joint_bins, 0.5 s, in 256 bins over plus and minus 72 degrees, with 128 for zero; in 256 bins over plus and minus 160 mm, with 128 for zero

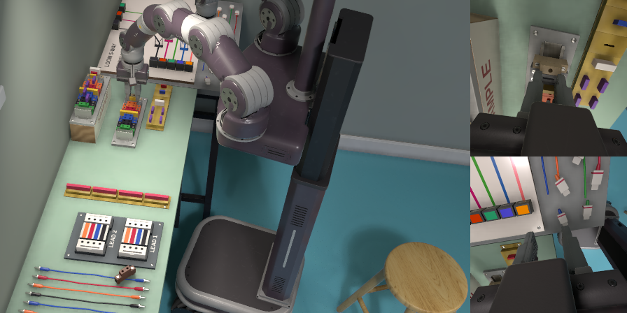R joints 31 48 7 123 10 2 36, 327 -350 122, 0 0 -100, -98 -22 -1, 37. L joints -34 67 23 51 0 39 -44, 478 -93 66, 0 0 -100, -98 -21 0, 19. Torso joints 804. Base. Camera -127 1296 1378, 12 -69 -72, -95 -28 11

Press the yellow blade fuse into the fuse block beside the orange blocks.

128 126 130 128 130 127 126 101 128 122 130 133 128 127 128 26 128 128 128 128
